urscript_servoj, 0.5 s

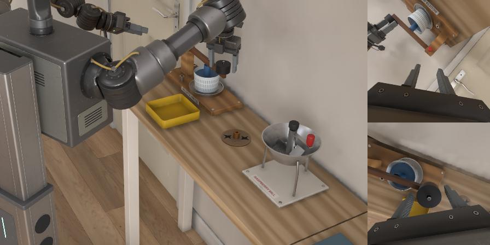R joints 113 19 -121 72 -69 22 136, 654 -233 164, 11 1 -99, 13 -99 0, 76. L joints 104 41 -120 122 -3 -38 -42, 612 99 217, 74 -57 -36, 36 79 -50, 42. Torso joints 752. Base. Camera -936 -1132 1114, 70 46 -55, 57 -82 3
servoj([1.9638, 0.3295, -2.1170, 1.2649, -1.2025, 0.3912, 2.3780]) # right
rq_move(78) # right
servoj([1.8157, 0.7128, -2.0869, 2.1210, -0.0546, -0.6601, -0.7308]) # left
rq_move(157) # left
set_torso([0.752])
set_base([0.000, 0.000, 0.0000])

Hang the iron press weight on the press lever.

servoj([2.0653, 0.3721, -2.0858, 1.3127, -1.2863, 0.4365, 2.3562]) # right
servoj([1.8174, 0.7100, -2.0865, 2.1222, -0.0573, -0.6634, -0.7280]) # left
set_base([0.000, 0.000, -0.0003])
